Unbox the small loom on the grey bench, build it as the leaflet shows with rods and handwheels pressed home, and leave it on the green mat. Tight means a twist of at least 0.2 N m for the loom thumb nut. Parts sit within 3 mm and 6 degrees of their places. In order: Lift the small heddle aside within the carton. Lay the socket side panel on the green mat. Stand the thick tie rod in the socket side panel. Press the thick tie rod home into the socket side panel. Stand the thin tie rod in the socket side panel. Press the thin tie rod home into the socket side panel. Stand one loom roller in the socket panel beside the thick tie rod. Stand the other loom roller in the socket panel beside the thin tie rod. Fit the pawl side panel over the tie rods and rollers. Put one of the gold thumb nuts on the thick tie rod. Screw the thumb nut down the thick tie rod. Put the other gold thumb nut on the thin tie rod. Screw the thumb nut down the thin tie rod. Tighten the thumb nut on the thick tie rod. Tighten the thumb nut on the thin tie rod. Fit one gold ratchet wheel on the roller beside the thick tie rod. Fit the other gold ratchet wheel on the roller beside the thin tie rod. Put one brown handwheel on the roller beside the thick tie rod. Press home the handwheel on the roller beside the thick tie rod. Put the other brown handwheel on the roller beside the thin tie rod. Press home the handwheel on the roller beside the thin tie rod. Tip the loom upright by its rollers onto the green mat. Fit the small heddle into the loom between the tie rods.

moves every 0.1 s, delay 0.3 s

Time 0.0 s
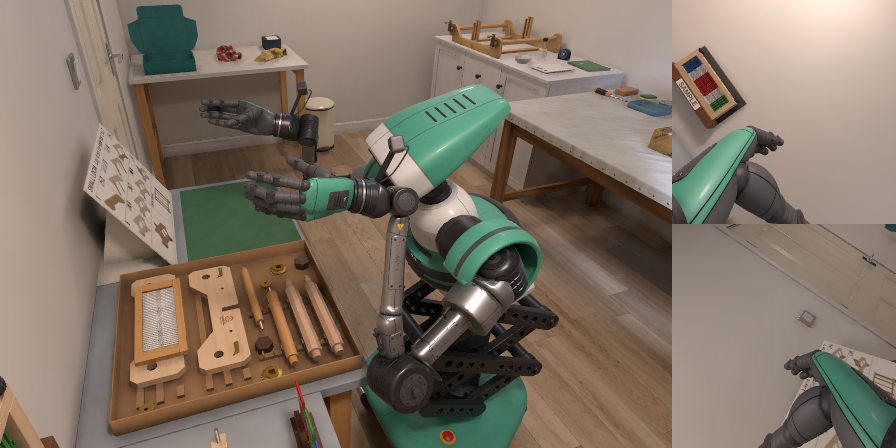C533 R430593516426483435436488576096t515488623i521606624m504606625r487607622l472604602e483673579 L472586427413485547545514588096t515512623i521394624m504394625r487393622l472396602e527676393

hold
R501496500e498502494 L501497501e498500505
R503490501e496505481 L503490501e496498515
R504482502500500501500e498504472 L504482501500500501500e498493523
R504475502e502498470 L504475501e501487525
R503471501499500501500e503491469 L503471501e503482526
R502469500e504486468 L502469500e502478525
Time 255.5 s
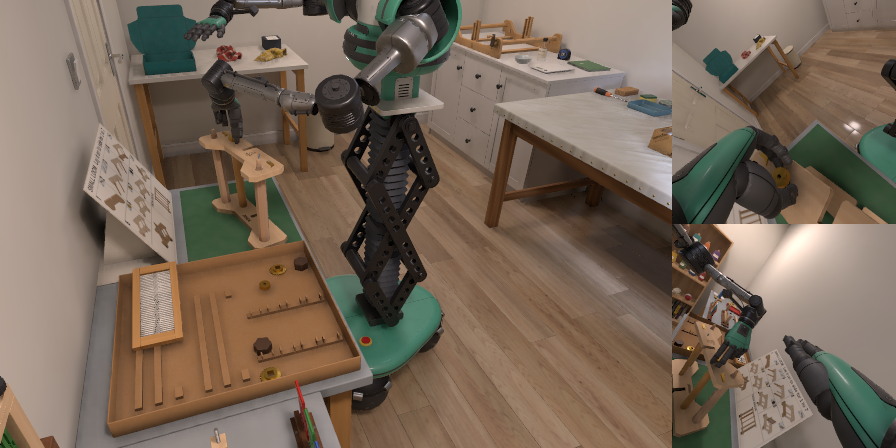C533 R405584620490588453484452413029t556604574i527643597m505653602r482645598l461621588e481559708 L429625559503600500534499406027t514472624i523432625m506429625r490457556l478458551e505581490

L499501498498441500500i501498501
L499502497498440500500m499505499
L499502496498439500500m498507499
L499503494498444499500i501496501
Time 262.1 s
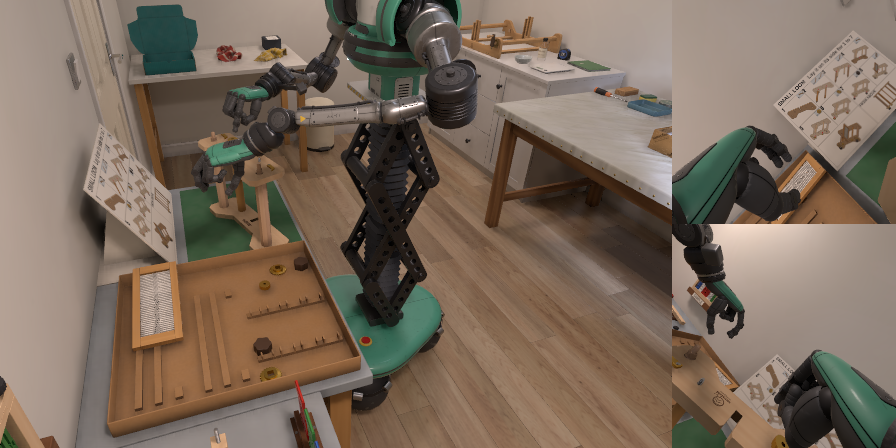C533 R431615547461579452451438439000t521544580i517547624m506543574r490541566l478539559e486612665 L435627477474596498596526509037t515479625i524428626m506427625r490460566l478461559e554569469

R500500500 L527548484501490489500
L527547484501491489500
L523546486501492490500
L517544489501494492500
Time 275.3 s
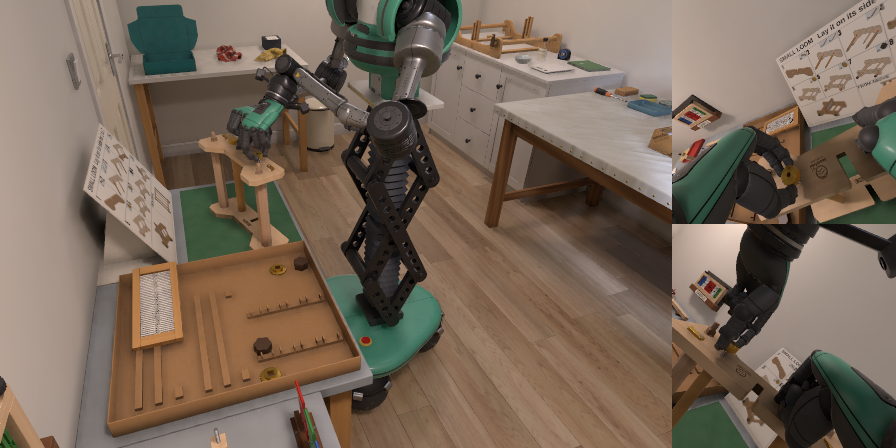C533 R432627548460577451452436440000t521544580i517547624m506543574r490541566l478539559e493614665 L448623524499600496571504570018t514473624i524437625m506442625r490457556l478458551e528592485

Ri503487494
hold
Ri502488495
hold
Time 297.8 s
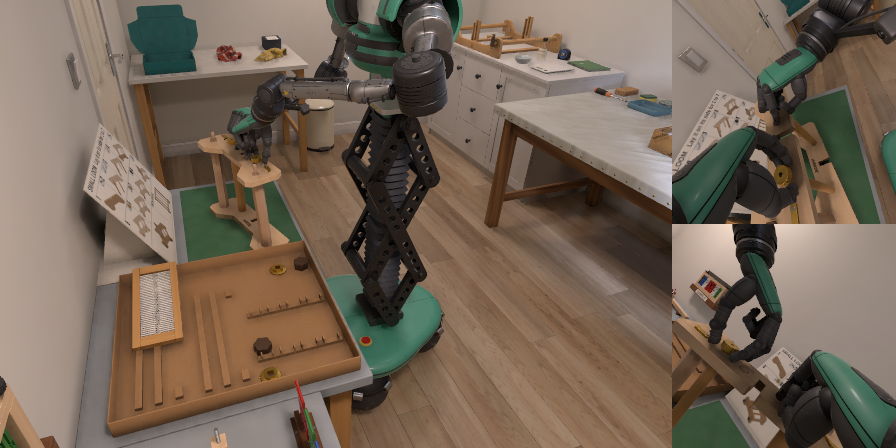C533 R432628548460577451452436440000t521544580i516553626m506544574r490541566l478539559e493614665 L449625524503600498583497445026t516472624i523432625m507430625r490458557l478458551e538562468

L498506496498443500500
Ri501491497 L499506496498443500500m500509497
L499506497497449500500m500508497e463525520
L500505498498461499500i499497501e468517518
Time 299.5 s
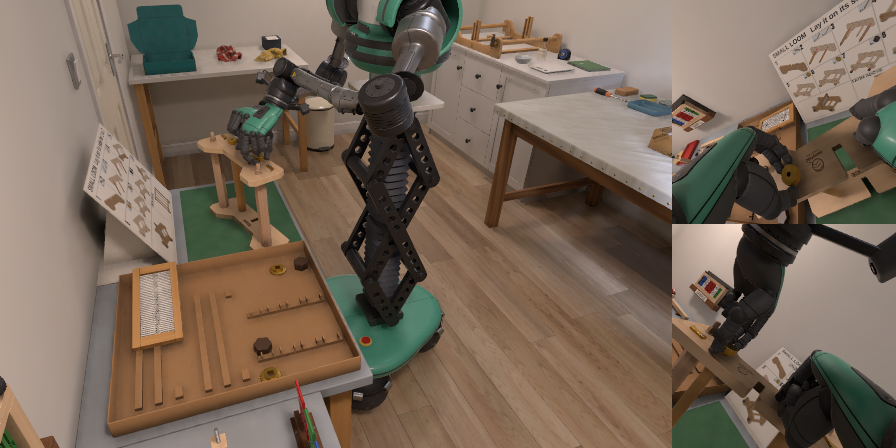C533 R432627548460577451452436440000t521544580i517550625m506544574r490541566l478539559e493614665 L449625523502600498576500565025t516475624i524432626m506438625r490460566l479461559e525575475

Ri501494497 L501506499502555498500t499487496i500504498m500506497r500500497l501500497
L500506500502552498500t500486496i500505498l501500497e517478491
R498515499 L500506501502549498500i500506499m500504499r500500497l501500497e507482494
Ri500496498 L499506501502547498500t501491498r500500497l501500497
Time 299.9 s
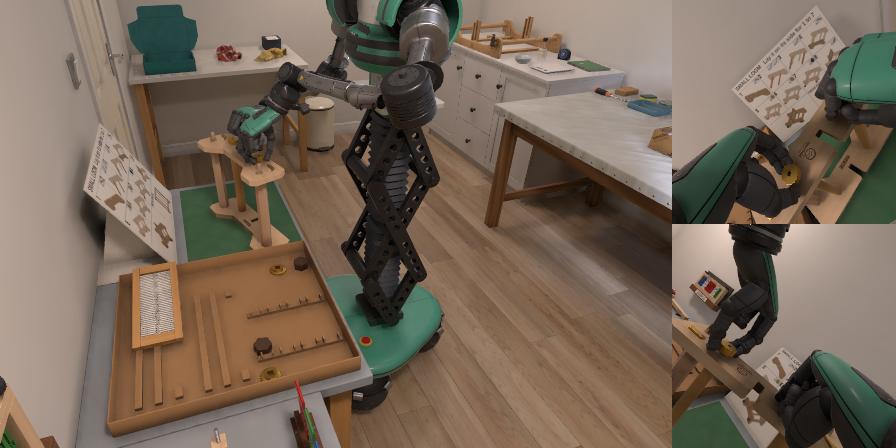C533 R432627548460577451452436440000t521544580i517549625m506543574r490541566l478539559e493614665 L449625523502600497600498507020t516472624i523436625m506440624r490460565l479461559e537566469

L500506500502546498500r500500497
R498514499i500497498 L500506499502547498500t501491498m500501500r500500497l500500498
Ri500497499 L500506499502548498500r500500497l500499498
Ri500498499 L501506499502552498500i499508498
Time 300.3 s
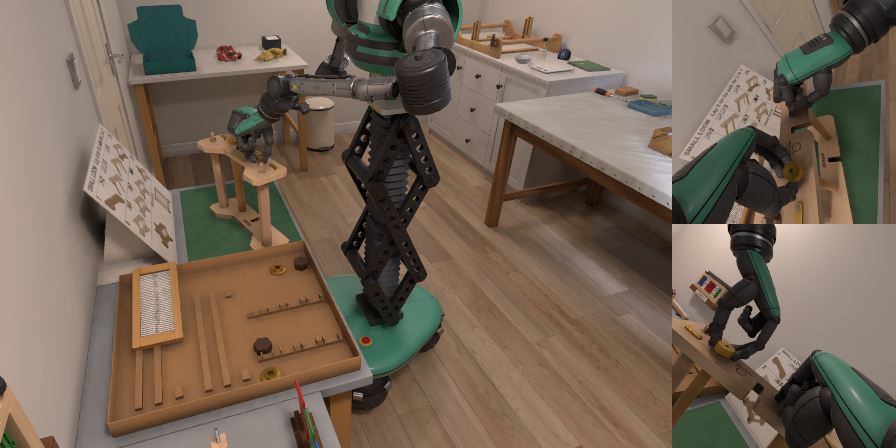C533 R433627548460577450452436440000t521544580i517548625m506544574r490541566l478539559e493614665 L448625524502600497583497444014t516469623i523435625m506445623r491460561l480461555e537561468

L502506499501557498500i499510498m500502500r499499498l500499499
Ri500499499 L502506498501560498500t500497499l500499499e454509519
L502506497501561498500t500496499e451505523
Ri500499499 L502506496500552498500i501508498r500498499l500499499
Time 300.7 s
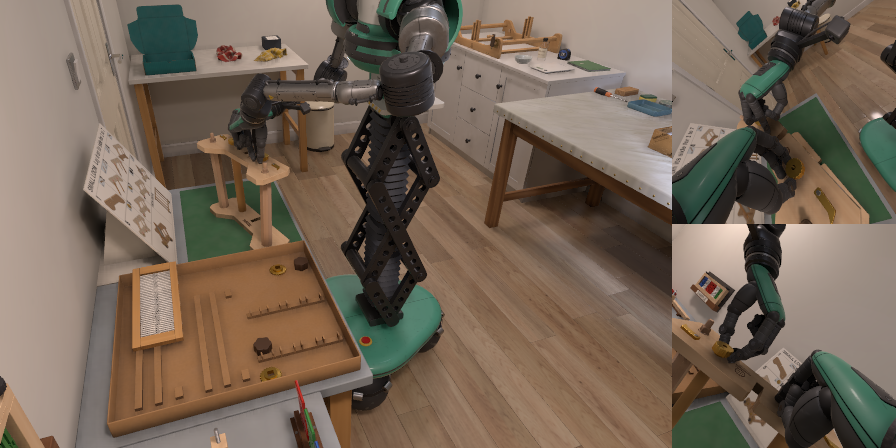C533 R433627548460577450452436439000t521544580i517549625m506544574r490541566l478539559e493614665 L448625524501600499529498404008t516463622i522434625m506446623r491460558l479460552e525565472

L503506495499539497500t498510503i501501500m500489502r500500509l501502508
L503506493499524498500t499518503i502495500m500484502
L503506493499512498500t500519503i503494501m500486502r500501507
L502506494499498499500t501514501i503494501l500500501
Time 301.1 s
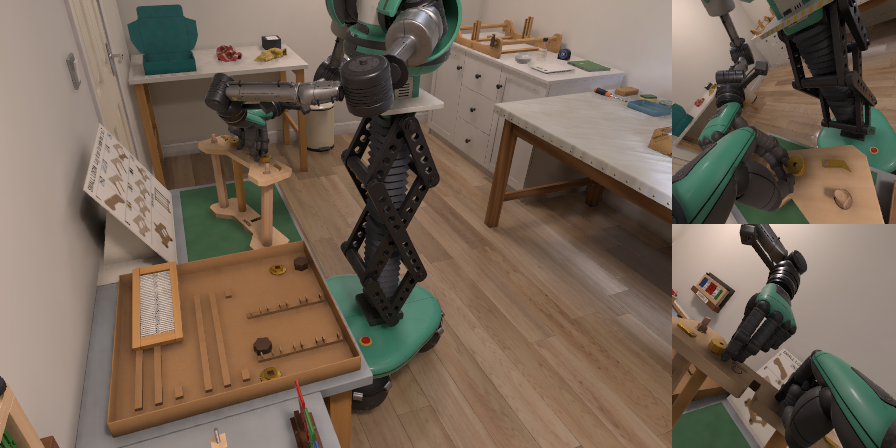C533 R433627548461577450452436440000t521544580i517551625m506544574r490541566l478539559e494614665 L447625526501600500456500410003t515459621i522436625m506447623r490459557l479459552e509566480

R497513501 L500506496499486500500t502511501l499500500
Ri500494498 L500506497499469500500m500498501
R498514501 L500506498498453500500i501496501m500499501e538497478
Ri501493497 L500506498498443500500t500496500l501500500e546493476
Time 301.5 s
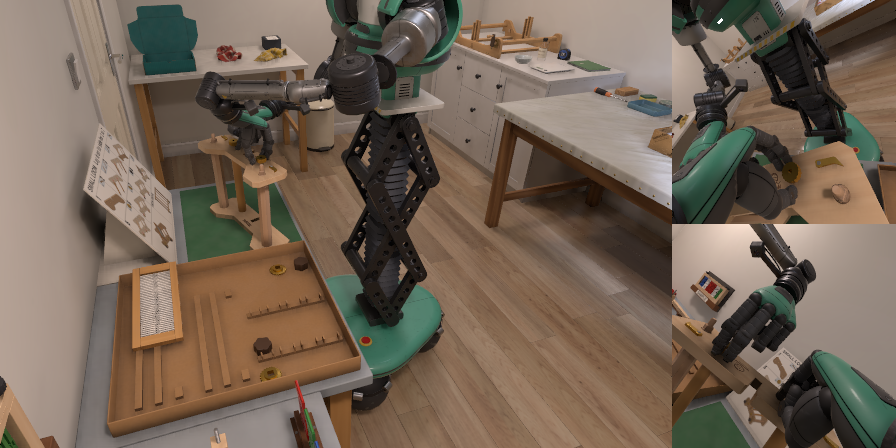C533 R433628548460577451452436439000t521544580i516553626m506544574r490541566l478539559e493614665 L449625524502600499447500415031t514478624i524432625m506432625r490460566l479461559e509567480

Ri501492497 L500506498498440500500t500493500m500500501
L499506498499442501500i500496501
Ri501491497 L499506498498447501500i499495501m500500501
Ri501490496 L499507498498450500500t499498500
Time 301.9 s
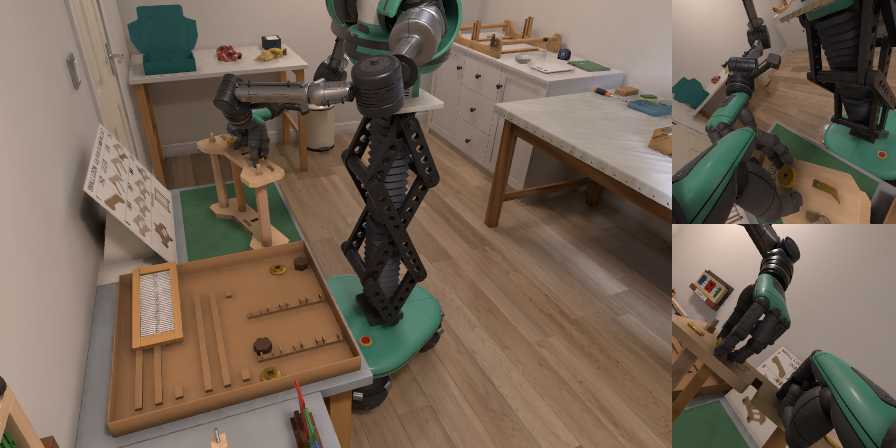C533 R432628549459577451452436440000t521544580i516554626m506544574r490541566l478539559e494614665 L449625524502600498509498400034t516480625i525432625m506430625r490460566l479461559e525564471

R499514498 L499507498499453500500
Ri502489496 L499507498499454500500e515506499
Ri502489496 L499507497498454500500e507513502
Ri502489496 L498507497498451500500i499495501
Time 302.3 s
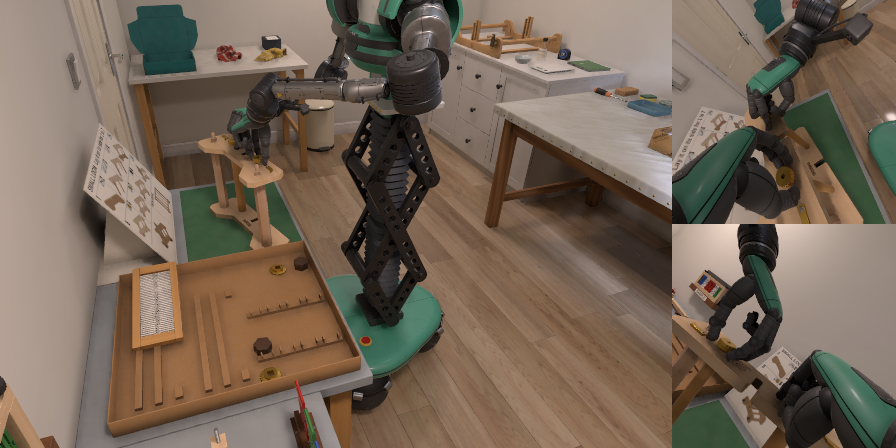C533 R432628549459577451452436440000t521544580i516554626m506544574r490541566l478539559e494614665 L449625524502600498573497431029t515475625i524432625m506431625r490460566l479461559e537561468

Ri502489496 L497506496498448500500
Ri502488495 L498506496498444500500
L498506497498443500500t501500500
L498506498498448500500t502500500
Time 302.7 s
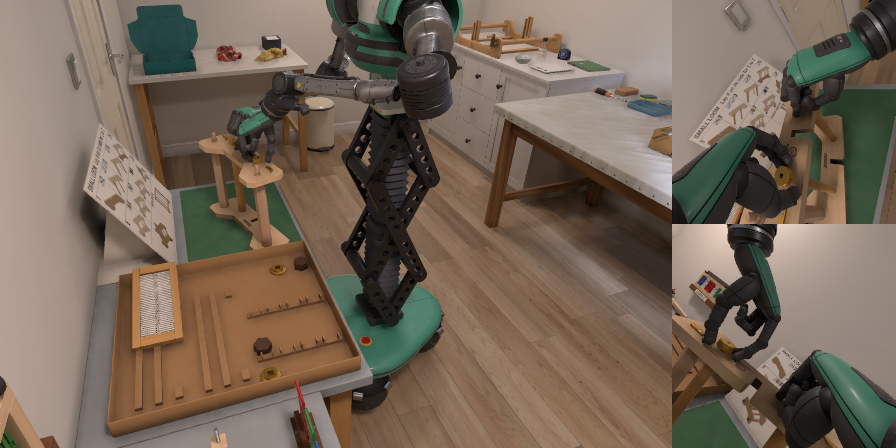C533 R432628548459577451452436440000t521544580i516553626m506544574r490541566l478539559e493614665 L449625524502600499599498489029t514475625i524431625m507431625r490460566l479461559e538567469

L498506498498458500500t503495500i500502500m500504500e467521520
L499506499498476499500t503494500i501506500m500506500
L499506499499495499500t505493500m500506500
R501514498 L499506499500513499500t506493500i500507500
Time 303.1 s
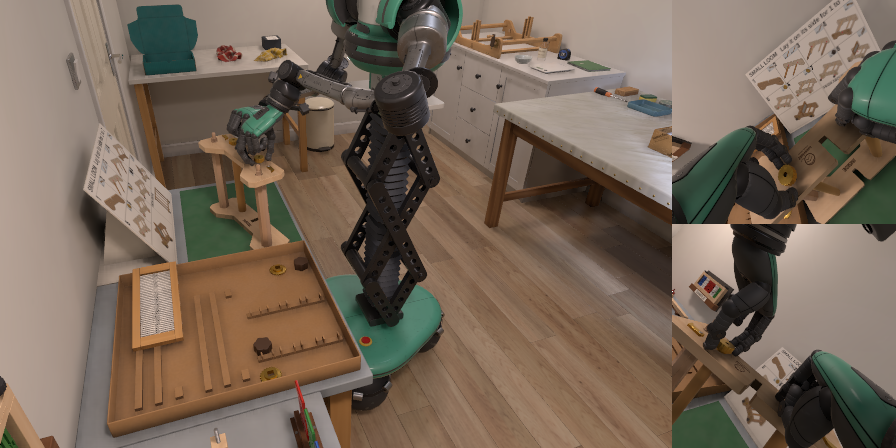C533 R432627548459577451452436440000t521544580i517551625m506544574r490541566l478539559e493614665 L449625524502600499582499558031t511476624i523429626m506431626r490460566l479461559e525576476

L499506499501527499500t506493499i499503499m500503499
L499506499501543499500t505488497i499505498m500505498r500500498l500499498
Ri501492496 L499506499501553499500t504483496i499507498m500506497r500500497l500500497
L500506499502556499500t500484495r500500497l501500497
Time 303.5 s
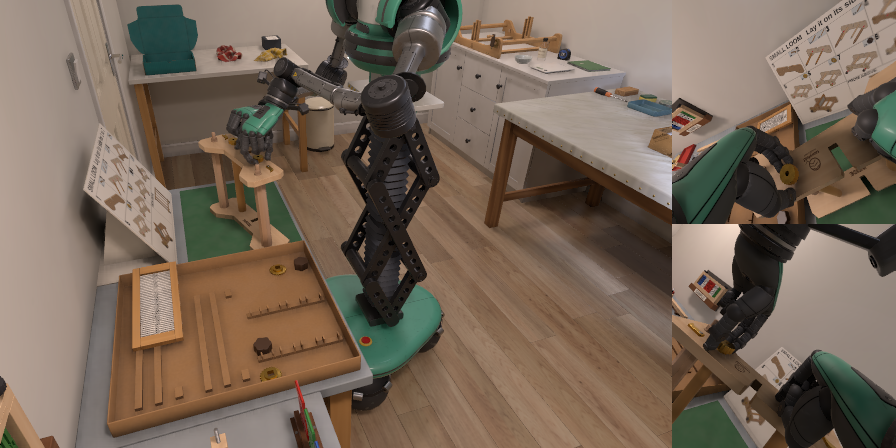C533 R432627549459577451452436440000t521544580i517550625m506544574r490541566l478539559e493614665 L449625524502600498581499558024t512474625i524435626m506437626r490460566l479461559e527574474

Ri501493497 L500506500502555498500t499485496r500500497l501499497e519475489
L500506500502552498500r500500497l501499498
Ri501494497 L499506499502548499500r500500497l500500498
Ri501494497 L499507498502547499500t499485496r500500497l500500498
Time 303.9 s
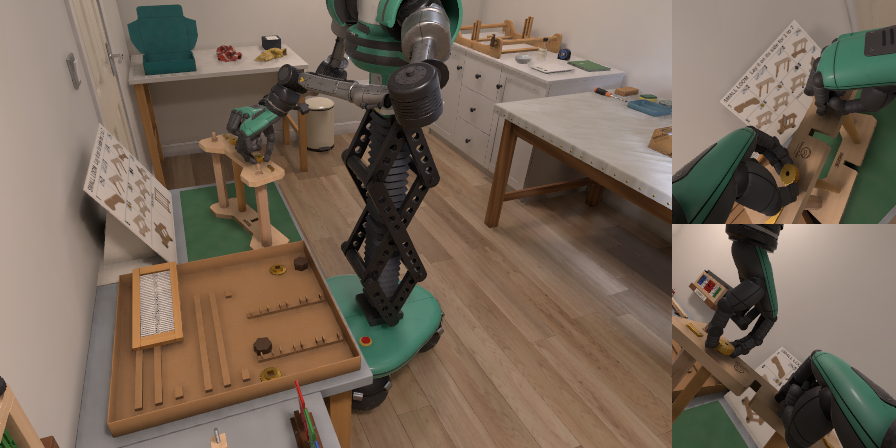C533 R432627549459577451452436440000t521544580i517549625m506544574r490541566l478539559e493614665 L449625524502600498600498492019t516471624i523436625m506440624r490460563l479461556e538565468

Ri501495498 L499506498502547498500
L500506498501549498500
L500506498501552498500t498486496r500499498l500499498
Ri501496498 L500506498501557498500
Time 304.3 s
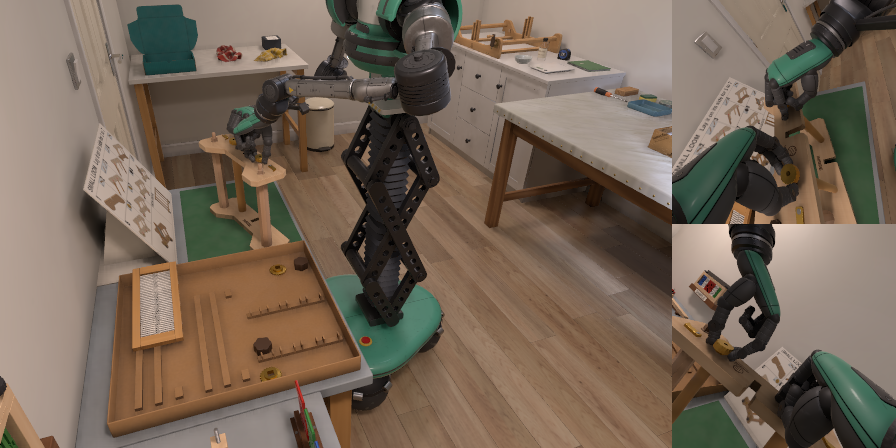C533 R432627548460577451452436440000t521544580i517549625m506544574r490541566l478539559e493614665 L448625524501600498573498432018t516471624i523436625m506440624r490460559l479460553e536563468

L500506498501560498500e451509520
Ri500496498 L500506498501561498500t498487496r499499499l500499499e449505524
Ri500496498 L499506497500552498500
Ri500496498 L500506497500538498500t499488497i500506499
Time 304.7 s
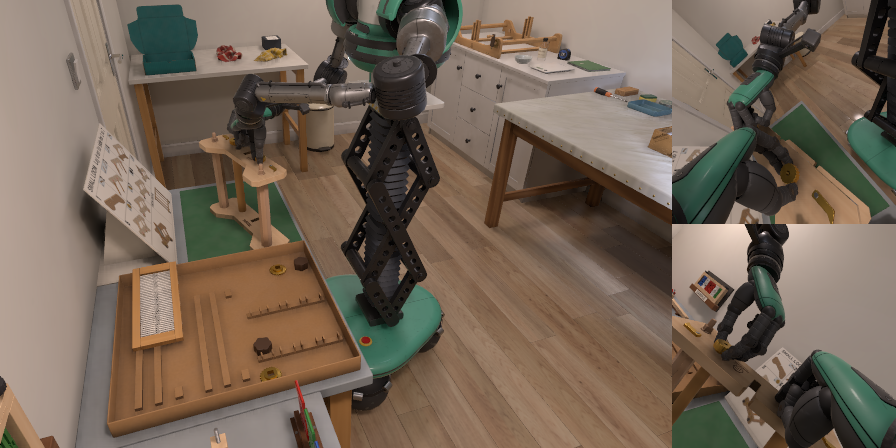C533 R432627548460577451452436440000t521544580i517549625m506544574r490541566l478539559e493614665 L448625524501600499508499400018t514470624i523435625m506439624r490459557l479459551e521567474

Ri500496498 L500506497500523499500t500495498i500503499m500502499
Ri500496498 L500506497499512499500t501500500i500499500m500500499r501501500l500501500
L500506497499499499500t500501500m500499500
L500506497499486499500t500502500i500498500m500498500
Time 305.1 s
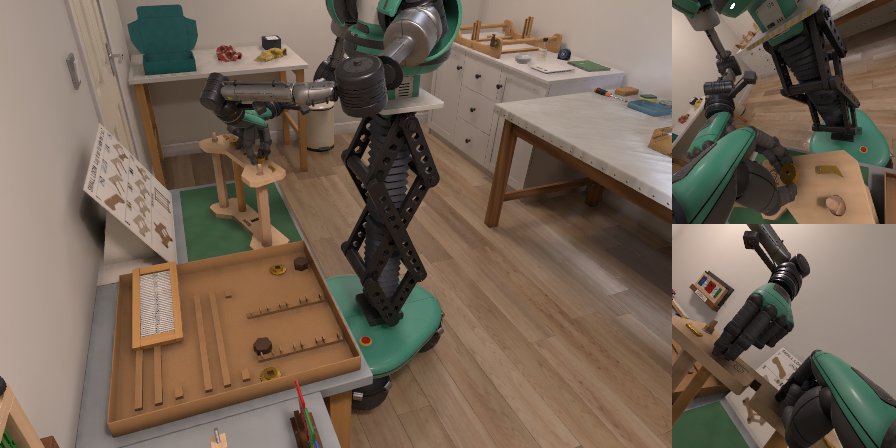C533 R432627548460577451452436440000t521544580i517550625m506544574r490541566l478539559e493614665 L448625524502600499448500415018t514470624i523435625m506439624r490459556l478458551e508567481

L500506497499469500500t500502500i500497500m500498500
L500506497498452501500t502504500i500495500m500497500e539497477
L500506497498442501500t503504500m500497500e547494475
L500506498499440501500t502504500i499494501e549491478
